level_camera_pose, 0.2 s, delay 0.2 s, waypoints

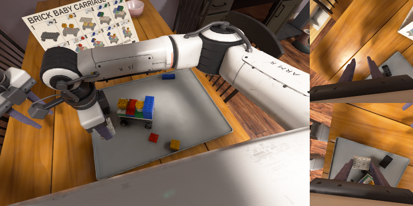R -166 439 190, 0 100 0, -46 -1 89, 62. L -376 423 215, 0 100 0, 31 0 95, 44. Base. Head -14 57. Camera 1289, 0 84 55, 100 0 0
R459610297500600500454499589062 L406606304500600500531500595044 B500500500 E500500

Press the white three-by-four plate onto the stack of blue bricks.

R475597305500600500479500598053
